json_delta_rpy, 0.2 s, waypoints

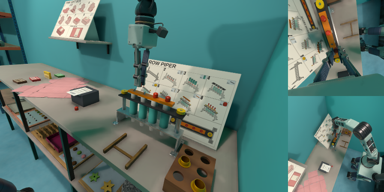R 482 -191 1030, 0 1 -100, -100 1 0, 18. Base. Camera 89 -453 1165, 79 48 -39, 54 -83 8

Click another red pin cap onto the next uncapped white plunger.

{"arm": {"position": {"x": 12.9, "y": -16.1, "z": -5.0}, "rotation": {"roll": -0.1, "pitch": -0.5, "yaw": 0.0}, "grip": 0.00}, "base": {"forward": 0.1, "left": 0.1, "turn_left": 0.0}}
